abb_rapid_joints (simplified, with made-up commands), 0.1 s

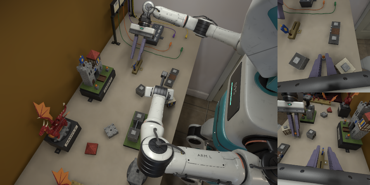R joints 67 38 -43 55 -79 94 -76, 591 -225 951, 4 72 -70, 100 -4 1, 29. L joints 99 16 -116 104 -91 31 8, 422 -104 866, 10 -56 -82, -98 -18 1, 15. Torso joints 336. Base. Camera 349 446 1715, 17 -51 -84, -95 -31 0
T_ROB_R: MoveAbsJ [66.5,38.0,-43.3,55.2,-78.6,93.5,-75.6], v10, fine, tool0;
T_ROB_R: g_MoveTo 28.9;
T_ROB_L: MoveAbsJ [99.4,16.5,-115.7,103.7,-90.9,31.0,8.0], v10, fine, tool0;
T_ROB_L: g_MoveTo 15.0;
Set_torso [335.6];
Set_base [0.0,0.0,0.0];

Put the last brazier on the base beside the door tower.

T_ROB_R: MoveAbsJ [66.5,38.1,-43.3,55.2,-78.6,93.5,-75.6], v10, fine, tool0;
T_ROB_L: MoveAbsJ [99.9,16.7,-115.2,104.0,-90.1,31.6,7.7], v20, fine, tool0;
T_ROB_L: g_MoveTo 0.2;
